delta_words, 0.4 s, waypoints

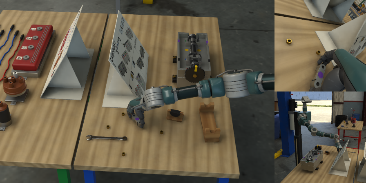R -3 1288 1351, -1 100 1, -54 -1 84, 64, tips 15 7 125, 24 86 126, 7 86 126, -10 40 66, -21 39 60. Base. Camera 1308, 0 64 77, 100 0 0

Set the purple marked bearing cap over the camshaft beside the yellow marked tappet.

R right 0 close 8t500508500i499494500m500494499r500500500l500500499 B500500500
